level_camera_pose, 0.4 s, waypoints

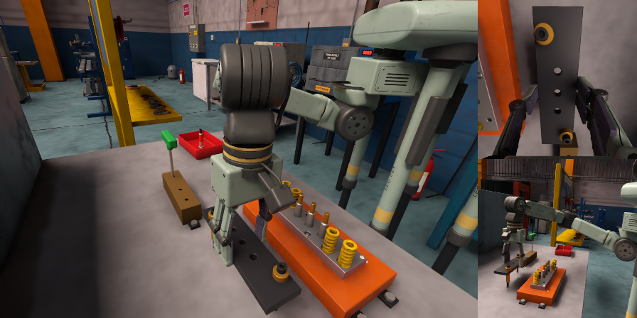R 15 281 273, 0 100 0, -87 0 -50, 56. Base. Camera 364, 1 45 89, 100 -3 0
R504570318500600500413500450056 B500500500

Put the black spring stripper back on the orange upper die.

R509557321501600499413500450046
